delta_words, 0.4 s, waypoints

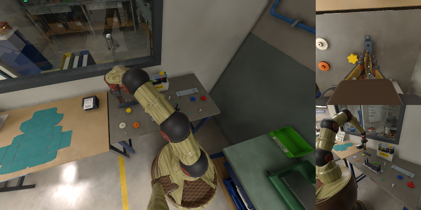R -328 801 556, 0 100 1, -27 -1 96, 4. Base. Camera 891, 0 84 54, 100 -1 0

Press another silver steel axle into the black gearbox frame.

R right 42 up 77 near 12 tipaway 0 close 4 B500500500
